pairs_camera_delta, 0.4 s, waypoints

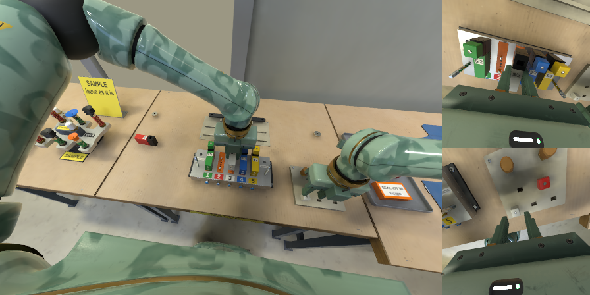R 267 131 427, 0 57 82, 98 17 -12, 34. L 38 24 480, -1 58 81, 99 11 -7, 21. Base. Camera 495, 0 -58 -82

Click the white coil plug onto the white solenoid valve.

R: position x=+0 y=+1 z=+3 rotation rx=+0.1 ry=+0.1 rz=+0.0 | L: position x=+0 y=+1 z=+1 rotation rx=+0.0 ry=-0.1 rz=+0.0 grip=-21 | base forward=+0 left=+0 turn_left=+0.0
